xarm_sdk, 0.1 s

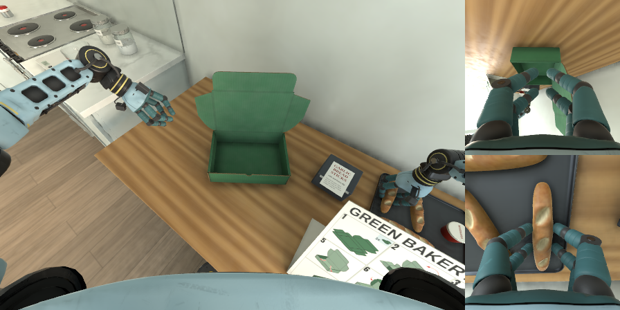R 375 -562 19, 0 0 -100, 62 78 0, 26, tips 19 -20 131, 19 22 131, -19 21 131, -19 -22 131. L 562 216 211, -3 -61 -79, 100 -4 0, 11, tips 19 14 131, 19 -14 131, -19 -14 131, -19 13 131. Base. Head 0 56. Camera 125 -1 643, 56 0 -83, 0 -100 0
right.set_servo_cartesian([374.6, -561.8, 18.7, -179.9, 0.3, 141.4])
right.set_gripper_position(201)
right.move_thumb(18.5, -20.4, 130.9)
right.move_index(18.6, 22.2, 130.8)
right.move_middle(-18.6, 21.4, 130.9)
right.move_ring(-18.6, -22.5, 131.0)
left.set_servo_cartesian([562.4, 215.8, 210.5, 180.0, 38.0, 87.5])
left.set_gripper_position(85)
left.move_thumb(18.5, 13.8, 130.9)
left.move_index(18.6, -13.6, 131.5)
left.move_middle(-18.6, -13.9, 130.8)
left.move_ring(-18.6, 13.5, 130.8)
base.move(0.0, 0.0, 0.0)
head.move(0.1, 56.0)

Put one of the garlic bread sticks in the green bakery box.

right.set_servo_cartesian([374.6, -561.5, 26.8, -179.9, 0.3, 141.4])
right.set_gripper_position(80)
right.move_thumb(18.5, -15.8, 129.3)
right.move_index(18.6, 13.5, 128.5)
right.move_middle(-18.6, 13.6, 128.5)
right.move_ring(-18.6, -14.1, 128.3)
left.set_servo_cartesian([562.4, 215.5, 210.7, 180.0, 38.0, 87.5])
left.set_gripper_position(87)
left.move_thumb(18.5, 13.7, 131.2)
left.move_index(18.6, -13.5, 131.5)
left.move_middle(-18.6, -14.2, 131.2)
left.move_ring(-18.6, 14.0, 131.2)
base.move(0.0, 0.1, 0.0)
